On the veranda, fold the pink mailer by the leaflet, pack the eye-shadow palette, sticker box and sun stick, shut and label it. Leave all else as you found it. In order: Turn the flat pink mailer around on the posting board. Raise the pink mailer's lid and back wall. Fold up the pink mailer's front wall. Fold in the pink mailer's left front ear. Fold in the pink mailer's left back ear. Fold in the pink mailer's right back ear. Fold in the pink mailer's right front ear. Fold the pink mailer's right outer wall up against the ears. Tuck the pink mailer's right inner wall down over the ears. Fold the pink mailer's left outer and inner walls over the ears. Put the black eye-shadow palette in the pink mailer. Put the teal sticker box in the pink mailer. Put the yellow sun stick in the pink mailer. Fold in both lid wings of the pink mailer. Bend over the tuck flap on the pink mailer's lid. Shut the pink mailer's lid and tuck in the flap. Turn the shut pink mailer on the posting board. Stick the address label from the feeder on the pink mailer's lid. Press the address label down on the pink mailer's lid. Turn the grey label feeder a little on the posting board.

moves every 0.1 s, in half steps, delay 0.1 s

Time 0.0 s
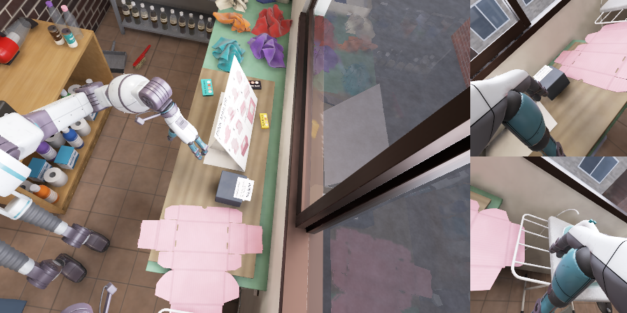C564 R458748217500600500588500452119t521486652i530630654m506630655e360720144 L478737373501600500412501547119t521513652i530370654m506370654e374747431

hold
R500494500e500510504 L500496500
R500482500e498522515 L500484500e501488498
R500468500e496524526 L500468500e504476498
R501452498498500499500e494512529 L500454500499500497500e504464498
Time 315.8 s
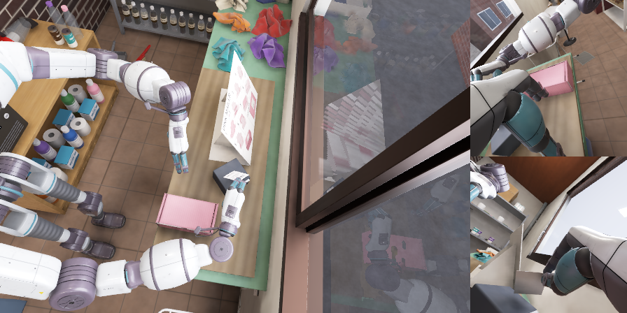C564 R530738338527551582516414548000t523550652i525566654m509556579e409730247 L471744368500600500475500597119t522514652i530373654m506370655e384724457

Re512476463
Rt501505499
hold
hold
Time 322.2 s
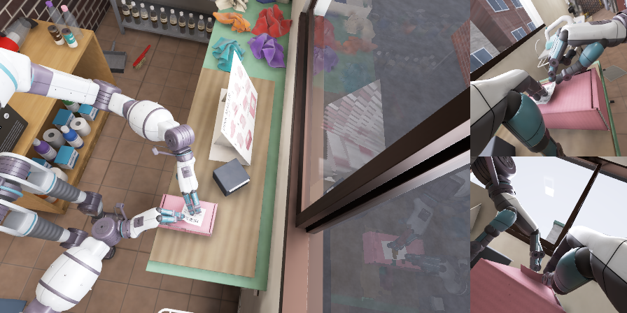C564 R476755307586549514548413508000t522551652i525566654m509556579e361732196 L484763331509597478465524591119t522514652i530369653m505368654e385744431

Rt501505498i501496498
Rt500507498i500494498 Lm501504502
Rt500506498i500494498
R503494499t500502499i500498499 Li500501500m501504502
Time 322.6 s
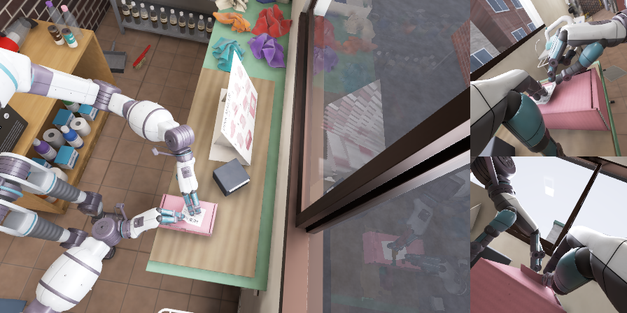C564 R476755307586549514548413508000t522550652i525566654m509556579e361732196 L484763331509597478465524591119t522514652i530369653m506368654e385744431

R503492499t501500500i501500500 Lm501505502
R503490499t501500500i501501500 L501514498
R503492499 Lm500505502
R503492499t500501499i500501500 L498514499m500505502
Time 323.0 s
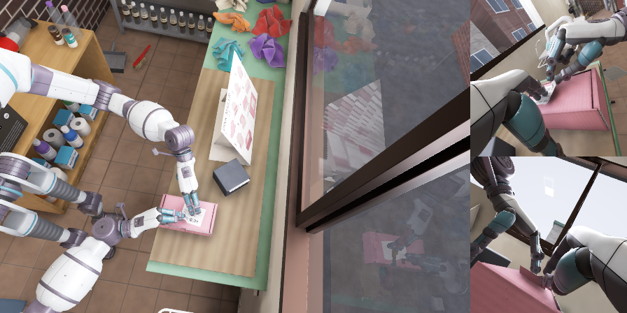C564 R477753307586549514548413508000t523547653i526567654m509556579e362732196 L484763331510597477465525590119t522514652i530370653m506368654e385744431

R503492499499498502500t500500499i500503500 Lm500506502
R505494499496500511500t500496499i499507500m500499503
R507498500491500523500t499495499i498507500m500499507
R506500501487500530500t499495500i498505501m500500507e530474488 Lm501507502
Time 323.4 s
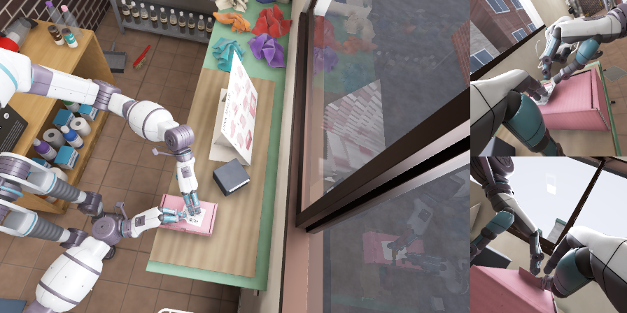C564 R477753307582556513555417511001t522543652i525573654m509555582e363731195 L484763331510597477465525590119t522514652i530370653m506368654e385744431

R506502501487500530500t499495500i499503500m500500503
R508504502489500531500m500498505
R508506502488500532500t500497501i500501500m500498505 Lm501508501
R506502501487500530500t500497501
